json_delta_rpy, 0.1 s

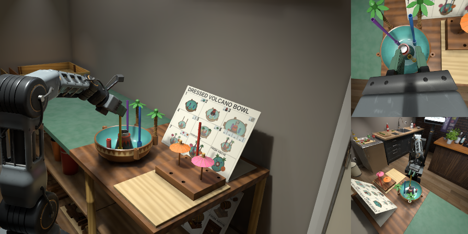R 541 83 233, 75 -17 -64, -22 -98 0, 29. Base. Camera -345 -635 668, 82 43 -37, 49 -87 6

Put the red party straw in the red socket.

{"arm": {"position": {"x": -4.7, "y": -1.8, "z": 10.1}}}
